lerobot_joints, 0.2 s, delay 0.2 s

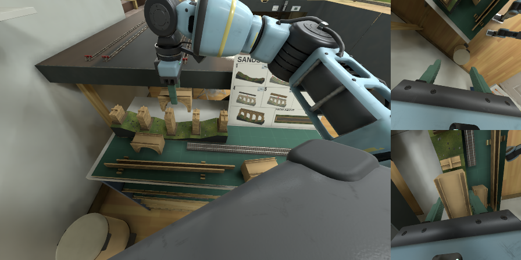R joints 128 27 -86 83 98 -100 -3, 559 -137 209, 0 0 -100, -87 49 0, 56. L joints -37 147 87 67 -75 108 -55, 589 266 322, 1 1 -100, -100 1 -1, 70. Torso joints 394. Base. Head -26 50. Camera 188 -33 473, 58 -28 -77, -43 -90 0
{"right_j1.pos": 128.0, "right_j2.pos": 26.7, "right_j3.pos": -86.0, "right_j4.pos": 83.0, "right_j5.pos": 98.2, "right_j6.pos": -99.7, "right_j7.pos": -3.4, "right_grip.pos": 51, "left_j1.pos": -37.2, "left_j2.pos": 146.9, "left_j3.pos": 86.8, "left_j4.pos": 66.8, "left_j5.pos": -75.4, "left_j6.pos": 107.8, "left_j7.pos": -55.3, "left_grip.pos": 63, "t1.pos": 394.1, "forward.pos": 0.0, "left.pos": 0.0, "turn_left.pos": 0.0, "pan.pos": -25.6, "tilt.pos": 50.0}

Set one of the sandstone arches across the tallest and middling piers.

{"right_j1.pos": 128.1, "right_j2.pos": 11.6, "right_j3.pos": -88.0, "right_j4.pos": 64.3, "right_j5.pos": 97.1, "right_j6.pos": -97.7, "right_j7.pos": -6.9, "right_grip.pos": 42, "left_j1.pos": -36.8, "left_j2.pos": 147.0, "left_j3.pos": 86.9, "left_j4.pos": 66.7, "left_j5.pos": -75.3, "left_j6.pos": 108.1, "left_j7.pos": -55.3, "left_grip.pos": 63, "t1.pos": 392.0, "forward.pos": 0.0, "left.pos": -0.1, "turn_left.pos": 0.0, "pan.pos": -25.5, "tilt.pos": 50.0}
